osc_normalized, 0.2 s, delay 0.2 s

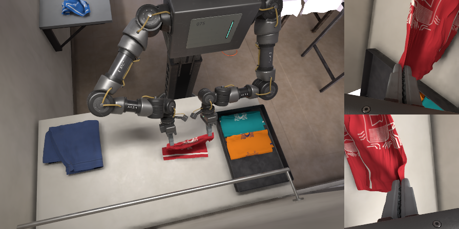R 464 -229 982, 66 3 -75, 75 2 66, 2. L 455 -23 983, 67 4 -74, -74 -2 -67, 2. Base. Camera 767 -373 2089, -38 15 -91, 23 97 7

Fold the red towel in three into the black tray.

[0.056, 0.052, 0.133, -0.002, -0.094, -0.021, 1.00, 0.071, 0.050, 0.135, 0.009, -0.089, -0.027, 0.99, 0.000, 0.000, 0.000]
